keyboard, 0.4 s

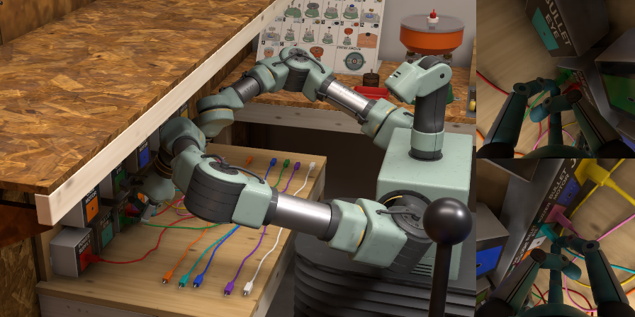R -185 806 1597, -53 84 13, 81 55 -20, 14, tips 0 28 102, 9 5 144, -5 3 145. L -237 806 1436, -49 86 15, -82 -52 25, 15, tips 0 -28 100, 6 -5 143, -8 -5 144. Base. Camera 846, 0 42 91, 100 1 0

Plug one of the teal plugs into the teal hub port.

R> x14 L> z12 thumb 0 0 -1 index 18 -6 4 middle -17 -5 3
